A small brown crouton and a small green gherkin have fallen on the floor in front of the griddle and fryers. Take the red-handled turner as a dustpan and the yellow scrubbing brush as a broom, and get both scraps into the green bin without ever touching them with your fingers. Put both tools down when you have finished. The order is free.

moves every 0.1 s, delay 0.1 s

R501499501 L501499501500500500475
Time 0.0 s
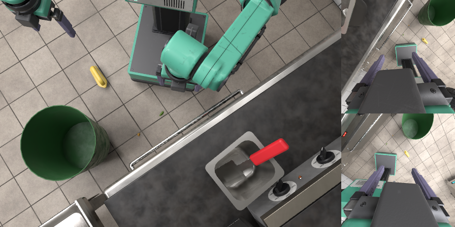C583 R427674322500600500402500519080e409649383 L505685290500600500402500519080e552651338

L500500501500500503500
L498503502500501507500e514507495
L497506503500502514500e527515492
R501500501 L497508503501502521500e539523493
L496510504502501528500e549531497
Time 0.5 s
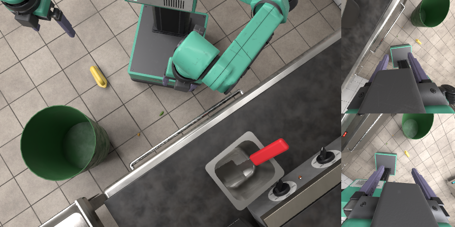C583 R427674322500600500402500519080e409649383 L504687290485599500403485521055e559654337

R501499501 L495510505502501534500e555542500
L498509506502498536500
L503509505502494536500
L509509503502489533500
L518509500502483529500
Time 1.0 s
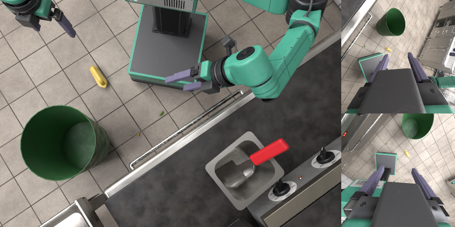C583 R427674322500600500402500519080e409649383 L503693292430571500429431515055e587677340

L527509497502477522500
L536509493501472515500
L543508489500468509500
L547506486498466502500
L548504483497465496500e502527527
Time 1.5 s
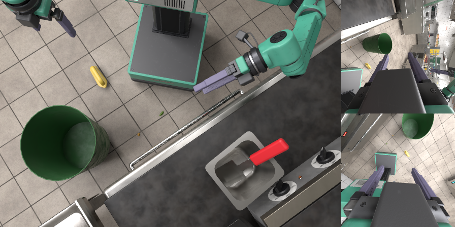C583 R427674323500600500402500519080e409649383 L522698288421546460455412487055e603704363

L549502481495465492500
L549498479494466489500
L549496478493467485500
L548494476493469482500
L546492474494471479500
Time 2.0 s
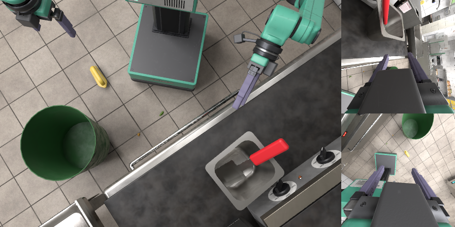C583 R427674322500600500402500519080e409649383 L548698276470548418454417468055e603710372

L542492474495474478500
L536492476496477479500
L527493482498482483500
L518494488500488488500
L510496494500494493500
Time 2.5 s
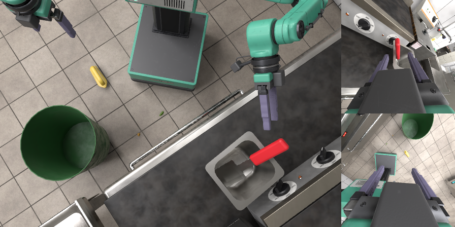C583 R427674322500600500402500519080e409649383 L568694264522543412444432453055e603700362

L503499499500498497500
hold
hold
hold
hold
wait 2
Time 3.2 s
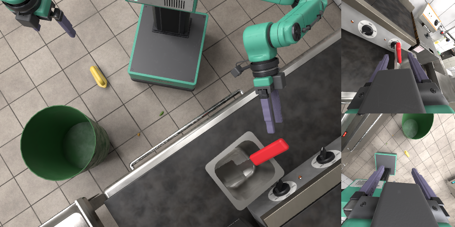C583 R427674322500600500402500519080e409649383 L569694263526542413443434451055e602698359

L499498502
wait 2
L500500501
L501501498
L502503493
L503506487
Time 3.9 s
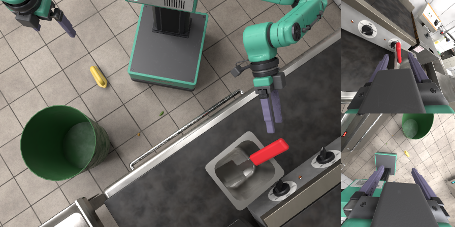C583 R427674322500600500402500519080e409649383 L569694262526542413443434451055e602698359

L504509481
L505512476499501499500
L506513473
L506512475
L504510479
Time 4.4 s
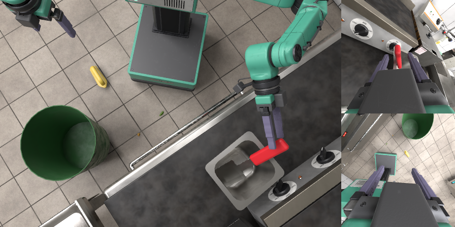C583 R427674322500600500402500519080e409649383 L572699251526542413442435451055e601696356

L503507486
L502504492499501500500
L501501497
hold
hold
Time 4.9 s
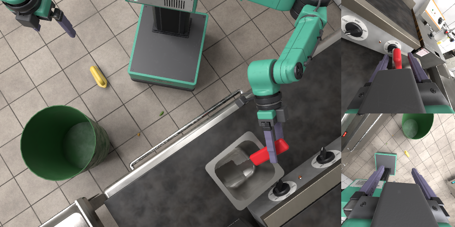C583 R427674322500600500402500519080e409649383 L573703243525541412442434452055e600695353

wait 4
L500498501
hold
hold
hold
R500500501500500500482 L499499501500500500460
L499499501500500500460
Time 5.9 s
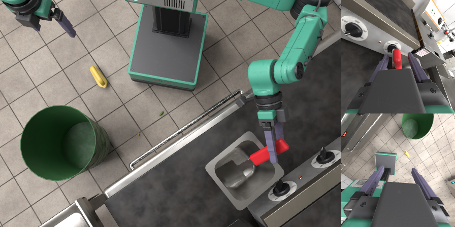C583 R427674322500600500402500519080e409649383 L574703243525541412442434452055e600695353

L500499501500500500460
R499499502 L500499501500500500475
hold
hold
L500497502
L501494503
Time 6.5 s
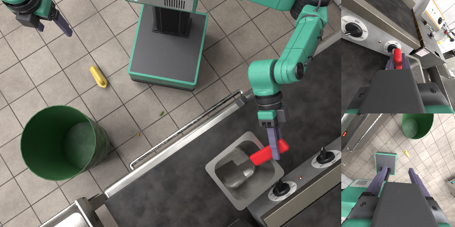C583 R427674323500600500402500519062e409649383 L574703243525541413441435452017e600695353

L503487504
L505478505
R500500502 L507468507
R501502502 L508459508
R503508503499498501500e493505500 L509451508
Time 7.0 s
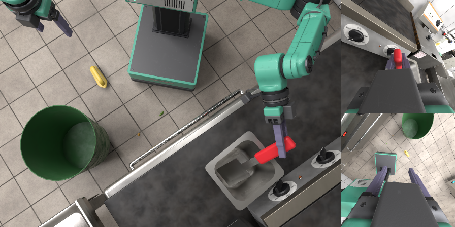C583 R427674322500600500402500519062e409649383 L576695245525542413441435452017e600694353

R505517505498496502500e487509501 L509444509
R508527506498495502500e482514501 L505442510499500500500
R512535506498494503500e478519498 L499444512499502501500
R513542505498495503500e477523494 L487453515500506502500
R513546504498499502500e479524491 L472465519502510503500
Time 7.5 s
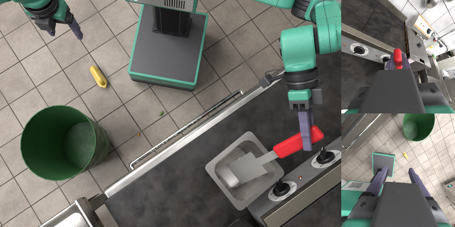C583 R431686324496600497401496512062e402655384 L579666250523542412441434453017e596686349

R512547501499504501500e483524488 L456478523504515504500
R511546498499509499500 L443491528506519505500
R509545494500515498500 L436503531507520504500
R507543491501520496500 L435511533509520502500
R506539487502523495500 L436519533511520500500e494493494
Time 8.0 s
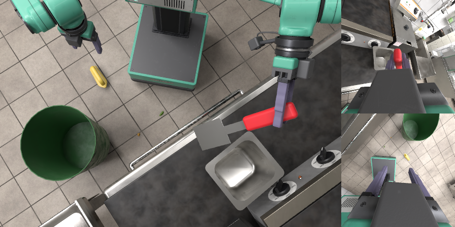C583 R437712323494600496403495523062e394666378 L555657263495551414434434465017e593681346

R504535484502525494500e498513484 L438527532512519497500e493493493
R505531482502526493500 L443534530512517495500e492495491
R505526481502527491500e497516485 L447541528512515494500
R506523480502526491500e498516485 L452547525511513493500
R507521478502526491500e501513486 L456553522509510491500
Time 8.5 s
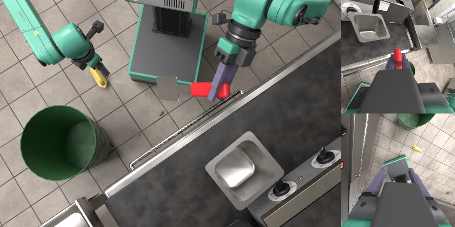C583 R441730314505600502424503565062e393672370 L523672279473568432420445476017e589678342

R510520475503526490500e503510485 L461558517507508491500
R513519473503525489500e505510483 L466560512504506492500
R517519471503523488500e506511482 L471562508501503493500
R521520469504521486500e509513479 L475564504498501493500
R526519467505518485500e512517475 L477564500495500494500
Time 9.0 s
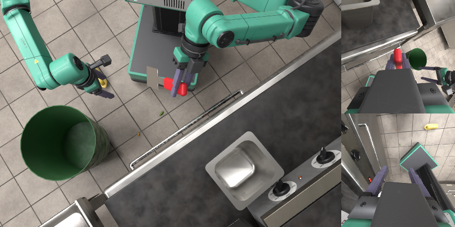C583 R447742300525597502463508593062e395678361 L503703287478578442410461482017e583678334

R531519467506513486500 L480565496492498495500
R533517471506508487500 L483565492489496496500
R532514475505504488500 L485564488485495498500
R527510481503501490500 L486559487483495499500
R520506488502499493500 L488551488483495500500
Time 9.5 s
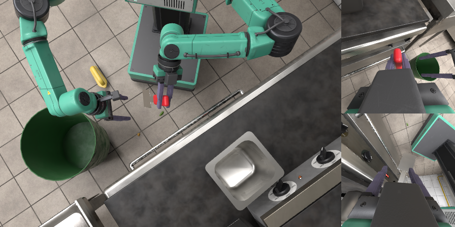C583 R463753284548588506486501599062e405689346 L492738282488568427407466484017e569683322

R512502494 L491539491486496500500
L495526494490497500500
R502499500 L498515498494498501500
hold
R500499501500499499500 L500501501
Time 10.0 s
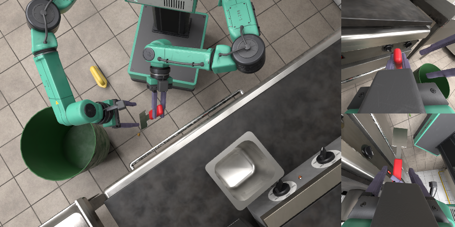C583 R468755280553584508485500599062e410693342 L488757277494549413408463485017e553693314

hold
R500499501500500500500
hold
L501499501
L502500500
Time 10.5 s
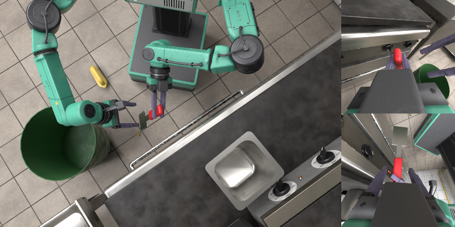C583 R468755280554584509484500599062e410694342 L487758277494549413408462485017e553693314

hold
hold
hold
R503503502
R506507502
R510514503
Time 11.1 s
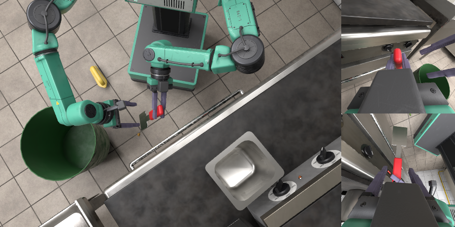C583 R469756280554584509484500599062e410694342 L488758277494549413408462485017e553694314

R513520503
R517525504
R518527504
R517525504499500500500
R515521503e509508495
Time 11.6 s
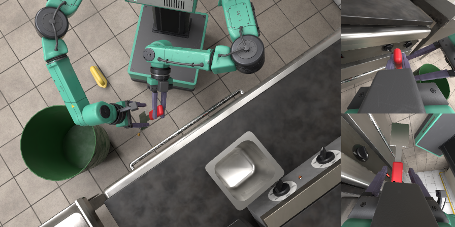C583 R477768281554584509484500599062e413699339 L488758277494549413409462485017e553694314

R511516503
R507509502
R503504501
hold
R500499501
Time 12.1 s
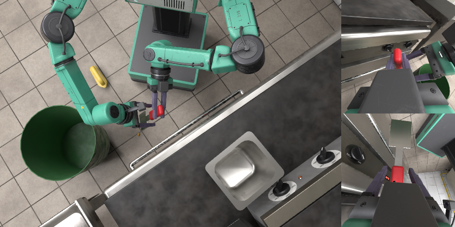C583 R481775282554584508484500599062e416702338 L488758277494549413409462485017e553694314

hold
hold
hold
R500499502
R500498502
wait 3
R500499501500500500460
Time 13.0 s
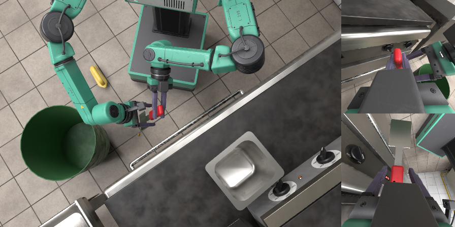C583 R481775282554584508484500599062e416702338 L488758277494549413409462485017e553694314

R500499501500500500460
R501499501500500500460
R501499502500500500490
R500499502500500500490
R500499502500500500490
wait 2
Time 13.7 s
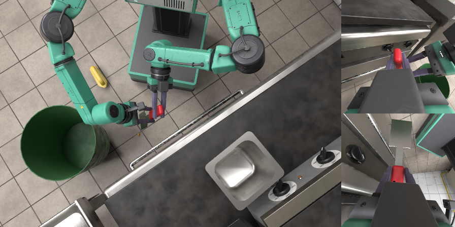C583 R481775282554584508484500599035e416702338 L488758277494549413408463485017e553694314

hold
hold
L500499500499500500527
hold
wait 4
L501498504
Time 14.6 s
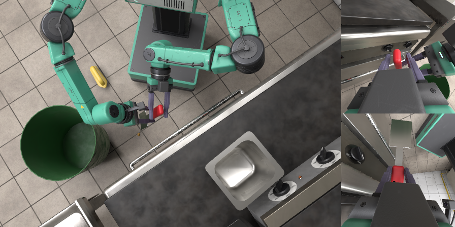C583 R481775282554584508484500599035e416702338 L488758277494549413408462486044e553694314

L501495508
L501491514
R500499501 L502487522
R500499500500501499500 L502485526e492489501
R499500500500503499500 L502485526e489484501
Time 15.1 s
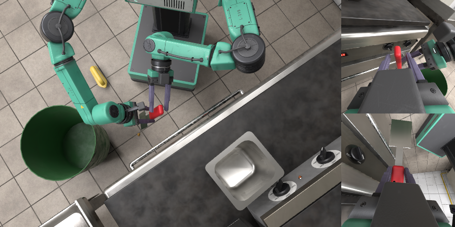C583 R481775282554584508484500599035e416702338 L489754284493549413408462486044e553692314

R496501497501509497500 L501486521500499500500e490484501
R493502494503515494500 L499489513501499501500e493487502
R490503492504522491500 L495490504503498503500e497488503
R487504490504529488500 L491488497506496506500e502489503
R484506489505533486500 L487485493508495508500
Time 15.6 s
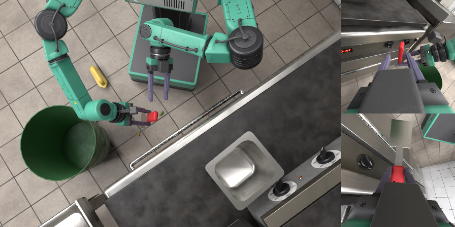C583 R478776279563578496512496599035e410705341 L487748291494551415410460482044e549684315

R481507489505535485500 L484481490510494511500
R478509491505535485500 L482478488512492513500
R474509493505535486500 L480477487512490513500
R471512496505535486500 L479479488512489513500
R468514499506535485500 L479480490512489513500
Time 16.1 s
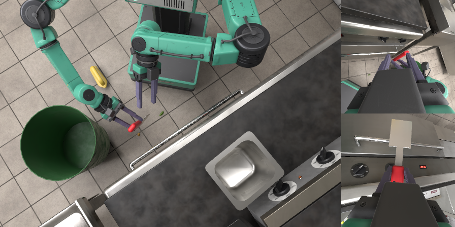C583 R466781273567561458567475570035e396714356 L478737285494567426425448459044e551682316

R465516503508534485500 L479482491512488513500
R463518506509534485500 L480483491511486512500
R462522511511533486500 L480485493510485511500
R460525516513532486500 L480488494509484511500
R460526520515531485500 L481490495508484510500
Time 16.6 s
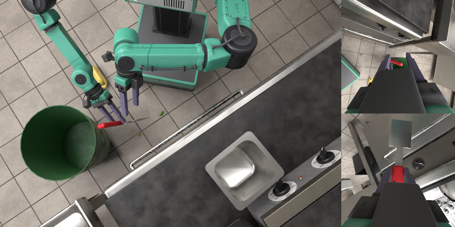C583 R445792277546556431583446512035e390726376 L466728280495580441451446431044e543683315

R460528524517531485500 L482492497507483510500
R462528529519529485500 L483494498506482510500
R464528533521528486500 L483497499505481509500
R467528536523526486500 L484499500503482508500
R470526539525524486500 L486501501502483508500
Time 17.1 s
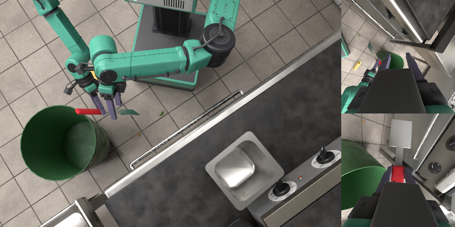C583 R424808292525571434554433449035e387728389 L455725278499587451488451414044e529683316

R473521540526523486500 L489502502501485507500
R477516542528522486500 L492502502500488505500
R482510542529521486500e495483500 L496501502500492503500
R487503540529520486500 L499500501
R492496535528517486500 L500499501500499501500
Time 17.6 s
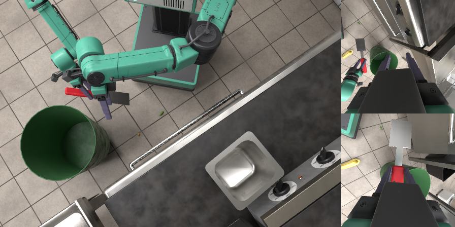C583 R410818313525590465506463407035e383716390 L450727279502588452512453413044e520684318

R495490527525515488500 L501499501
R498488519519511490500
R499490512513507493500
R499492505507504496500
hold
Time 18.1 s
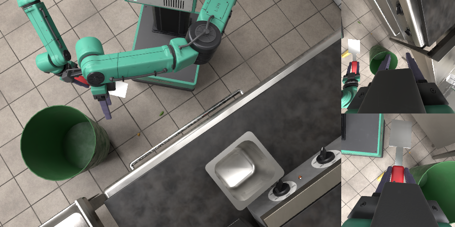C583 R408814325538592491480499402035e382713390 L450727279501588452512453413044e520684319

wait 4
L502499501
R501498500
hold
R501499500
R501499500
hold
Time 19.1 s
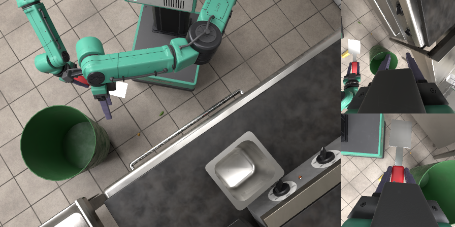C583 R408813325539592492480500402035e382713389 L450727279501588452512453413044e520684318

R501501501e500502498 L501501501e499503501
R501505501e500507498 L501506501e499507501
R501510501e500513499 L501511501e499512500
R500515501e500517499 L501515501e499516500
R500519500e500520498 L502519501e499520500
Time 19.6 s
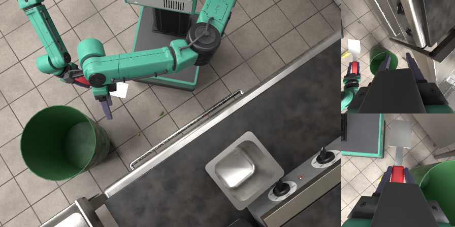C583 R408817325539592492480500402035e382716389 L450730279501588452512453413044e520686318

R501522500e501523498 L502523500e500523500
R501524500e501524497 L501525500e499524499
R500521501e501521498 L501521501e499521500
R500518501e500519499 L501518502e499519500
R501516500e500519500 L501516501e499518501
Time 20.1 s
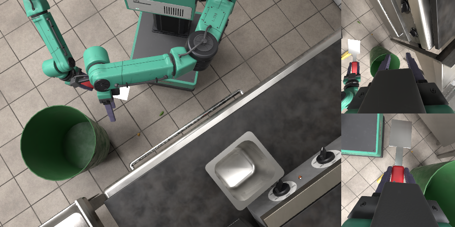C583 R408830325539592492480500402035e383727388 L450743279501588452512453413044e520698318

R501517500e500520499 L501518501e499520501
R500519501e500521499 L501520501e499522500
R500520501e500522499 L501521501e499522500
R500520501e500522499 L501521501e499522500
R501519500e500522499 L502519501e499521500
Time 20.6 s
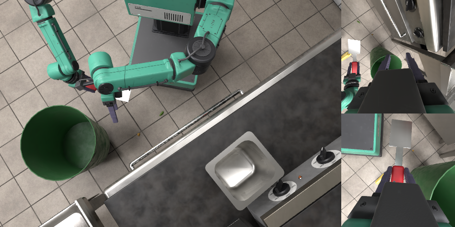C583 R408841325539592492480500402035e383738388 L450754279501588452512453413044e520709318

R501519500e500522499 L502519501e499521500
R501520501e500522499 L501520500e499522500
R500519501e500521499 L501519500e498521500
R500518500e500521499 L501519501e499520500
R500518500e500521499 L501519501e499520500
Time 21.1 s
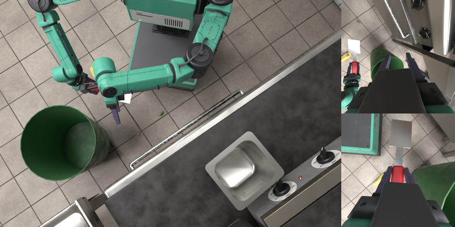C583 R408852325539592492480500402035e383750388 L450766279501588452512453413044e521721318

R501519501e500521499 L501519501e499521500
R501518500e500520499 L501519501e499521500
R501518500e500520499 L501519501e499520500
R500517501e500520499 L501518501e499519501
R500519501e500521500 L501519501e499521501
